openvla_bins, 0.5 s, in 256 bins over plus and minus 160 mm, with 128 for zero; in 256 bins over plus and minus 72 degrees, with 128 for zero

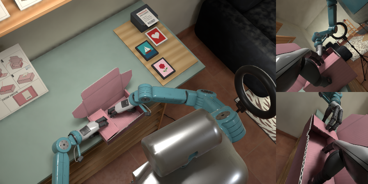R -80 108 1447, -6 38 92, -98 15 -13, 96, tips 15 -11 122, 21 105 125, 4 106 126. L -174 171 1352, 36 5 93, -64 74 21, 53, tips 15 -13 125, 21 -80 125, 4 -81 125. Base. Camera 2191, 3 -43 -90

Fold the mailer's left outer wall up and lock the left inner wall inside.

128 128 128 128 128 128 229 128 128 128 128 128 128 128 129 127 128 128 128 128 128 128 137 128 129 128 128 127 128 128 127 128 128 128 128
